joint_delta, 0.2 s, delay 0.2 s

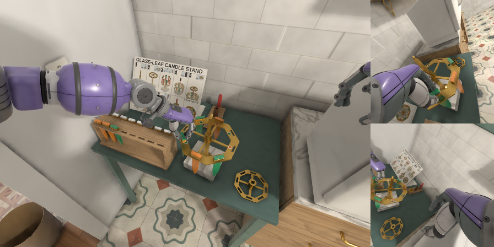R joints 62 68 -19 119 75 -89 23, 439 -300 1173, -1 0 -100, 97 25 0, 41, tips 15 19 124, 24 75 125, 6 75 125, -10 40 66. L joints 103 41 -111 92 103 -31 -25, 504 77 951, 1 -3 -100, -41 91 -3, 7, tips 16 -35 124, 24 -58 125, 7 -57 125, -10 -43 56. Torso joints 504. Base. Camera 123 12 1400, 70 10 -71, 14 -99 0

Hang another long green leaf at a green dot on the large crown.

R499500500500500501500500t500500500m500500500r500500500 L470490498479496521483493t501487496i499507498m499506497r500500500
